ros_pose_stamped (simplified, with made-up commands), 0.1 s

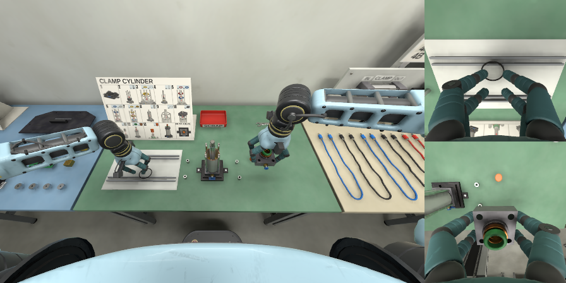R 381 -179 187, 0 0 -100, -2 -100 0, 58, tips 19 -37 130, 19 37 131, -19 37 131, -19 -37 131. L 390 304 65, -1 0 -100, 2 100 0, 23, tips 18 20 131, 19 -20 131, -19 -19 131, -19 19 131. Base. Head 0 54. Camera 126 0 622, 58 0 -81, 0 -100 0
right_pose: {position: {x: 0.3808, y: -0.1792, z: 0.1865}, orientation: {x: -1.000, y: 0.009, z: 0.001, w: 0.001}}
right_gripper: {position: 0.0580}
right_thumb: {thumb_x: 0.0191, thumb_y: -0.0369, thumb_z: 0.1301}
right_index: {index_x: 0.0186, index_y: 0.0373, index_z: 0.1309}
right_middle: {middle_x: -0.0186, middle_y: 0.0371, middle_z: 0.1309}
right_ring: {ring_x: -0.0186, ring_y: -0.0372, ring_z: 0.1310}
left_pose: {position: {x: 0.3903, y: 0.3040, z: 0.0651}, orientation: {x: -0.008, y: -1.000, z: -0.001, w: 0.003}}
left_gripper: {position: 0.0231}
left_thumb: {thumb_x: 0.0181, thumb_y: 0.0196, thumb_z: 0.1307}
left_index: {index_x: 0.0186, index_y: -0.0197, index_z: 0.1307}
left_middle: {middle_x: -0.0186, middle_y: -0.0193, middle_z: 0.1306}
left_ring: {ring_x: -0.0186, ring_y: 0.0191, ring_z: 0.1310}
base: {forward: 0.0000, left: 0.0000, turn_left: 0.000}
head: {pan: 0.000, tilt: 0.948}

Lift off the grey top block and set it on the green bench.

right_pose: {position: {x: 0.3756, y: -0.2008, z: 0.1096}, orientation: {x: -1.000, y: 0.008, z: 0.001, w: -0.001}}
right_gripper: {position: 0.0431}
right_thumb: {thumb_x: 0.0190, thumb_y: -0.0061, thumb_z: 0.1217}
right_index: {index_x: 0.0186, index_y: -0.0092, index_z: 0.1129}
right_middle: {middle_x: -0.0186, middle_y: -0.0079, middle_z: 0.1145}
right_ring: {ring_x: -0.0186, ring_y: 0.0084, ring_z: 0.1136}
left_pose: {position: {x: 0.3903, y: 0.3041, z: 0.0650}, orientation: {x: -0.008, y: -1.000, z: -0.001, w: 0.003}}
left_gripper: {position: 0.0226}
left_index: {index_x: 0.0186, index_y: -0.0189, index_z: 0.1306}
left_middle: {middle_x: -0.0186, middle_y: -0.0196, middle_z: 0.1307}
left_ring: {ring_x: -0.0186, ring_y: 0.0186, ring_z: 0.1303}
base: {forward: 0.0001, left: -0.0001, turn_left: 0.000}
